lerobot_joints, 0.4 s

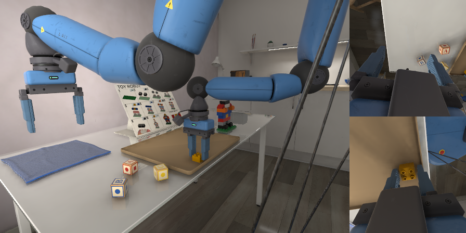R joints -37 1 91 0 -92 123, 368 -1 27, 0 0 -100, -100 -7 0, 41. L joints 20 19 96 0 -115 -20, 509 373 183, 0 0 -100, 0 -100 0, 94. Torso joints 714. Base. Camera -17 484 276, 70 -69 -19, -70 -71 -3
{"right_j1.pos": -36.6, "right_j2.pos": 0.6, "right_j3.pos": 91.5, "right_j4.pos": 0.0, "right_j5.pos": -92.2, "right_j6.pos": 122.6, "right_grip.pos": 43, "left_j1.pos": 20.1, "left_j2.pos": 18.9, "left_j3.pos": 95.8, "left_j4.pos": 0.0, "left_j5.pos": -114.7, "left_j6.pos": -20.1, "left_grip.pos": 100, "t1.pos": 714.4, "forward.pos": 0.0, "left.pos": 0.0, "turn_left.pos": 0.0}

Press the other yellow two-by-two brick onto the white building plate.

{"right_j1.pos": -36.6, "right_j2.pos": 0.6, "right_j3.pos": 91.5, "right_j4.pos": 0.0, "right_j5.pos": -92.2, "right_j6.pos": 122.6, "right_grip.pos": 1, "left_j1.pos": 20.1, "left_j2.pos": 18.9, "left_j3.pos": 95.8, "left_j4.pos": 0.0, "left_j5.pos": -114.7, "left_j6.pos": -20.1, "left_grip.pos": 100, "t1.pos": 714.4, "forward.pos": 0.0, "left.pos": 0.0, "turn_left.pos": 0.0}
